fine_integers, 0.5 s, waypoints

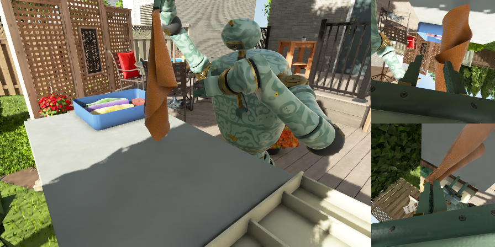R 562 -39 1306, 46 42 -78, -73 -33 -60, 4. L 526 149 1061, -15 -90 -42, 99 -17 1, 40. Base. Camera 975 620 1232, -58 -72 -39, -78 62 1
56233,-3936,130575,-21284,12816,-2471,363,52638,14876,106069,16669,14029,-10638,3980,0,0,0

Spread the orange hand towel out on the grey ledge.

56222,-3761,130694,-23535,9618,-4326,276,52697,13786,105566,16728,14039,-10579,3680,-3,-13,-1
